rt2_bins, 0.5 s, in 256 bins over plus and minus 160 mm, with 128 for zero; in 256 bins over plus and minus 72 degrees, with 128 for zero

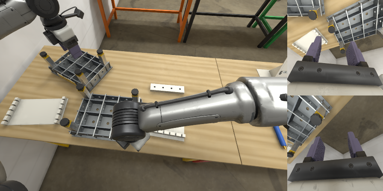R 288 90 265, 0 0 -100, -31 -95 -1, 56. L 484 450 362, 0 0 -100, -30 -95 0, 60. Base. Head 23 60. Camera 221 26 705, 46 19 -87, 39 -92 0

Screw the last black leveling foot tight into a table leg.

0 125 124 131 128 128 128 102 128 128 128 128 128 128 91 128 128 128 128 128
